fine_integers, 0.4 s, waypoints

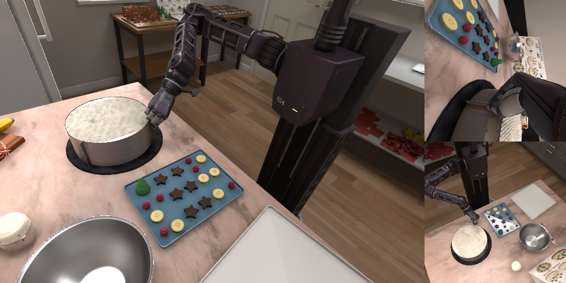R 514 -182 81, 44 -29 -85, 55 84 0, 0, tips 14 35 104, 14 43 105, 5 38 53, -8 36 47, -18 35 42. Base. Camera 705 366 527, -47 -59 -66, -83 54 11
51430,-18217,8129,7429,24936,-2128,0,1399,3473,10384,1419,4257,10515,531,3811,5267,-834,3586,4720,-1811,3503,4241,0,0,0

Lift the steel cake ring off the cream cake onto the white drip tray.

51515,-18316,8519,7418,24946,-2131,46,1787,6845,8191,2203,877,8023,516,3733,5339,-857,3568,4651,-1757,3424,4301,-16,3,2
